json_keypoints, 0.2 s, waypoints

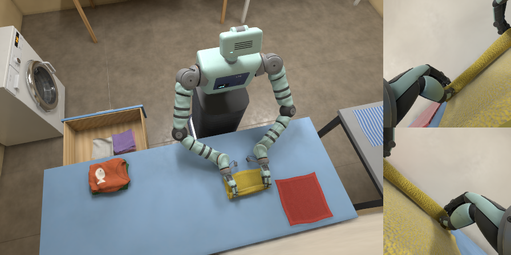R 654 -97 824, 74 8 -67, 67 0 74, 4, tips 14 34 103, 18 51 105, 4 51 105. L 645 87 823, 74 -9 -66, -67 1 -75, 4, tips 15 -35 102, 18 -51 105, 3 -52 104. Base. Camera 808 -386 2147, -42 10 -90, 22 98 0
{"right": {"points": [565.0, -106.9, 903.8, 645.9, -97.2, 814.9, 662.0, -97.3, 832.7], "thumb": [14.0, 34.4, 102.7], "index": [18.3, 50.6, 105.5], "middle": [3.7, 51.4, 105.0]}, "left": {"points": [555.8, 98.0, 903.1, 636.9, 87.0, 814.5, 652.7, 86.9, 832.1], "thumb": [14.7, -35.1, 101.8], "index": [17.9, -50.7, 105.0], "middle": [3.3, -52.1, 104.3]}, "base": [0.0, 0.0, 0.000]}

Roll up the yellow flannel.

{"right": {"points": [560.6, -107.0, 903.6, 642.9, -97.3, 816.2, 656.3, -97.4, 831.1], "thumb": [14.8, 45.3, 98.3], "index": [17.3, 39.2, 101.3], "middle": [3.2, 46.4, 102.7]}, "left": {"points": [552.0, 97.8, 903.1, 634.5, 86.8, 816.0, 647.8, 86.7, 830.9], "thumb": [14.6, -43.4, 98.6], "index": [17.6, -41.4, 101.4], "middle": [3.6, -49.7, 102.8]}, "base": [-0.4, 0.2, 0.000]}
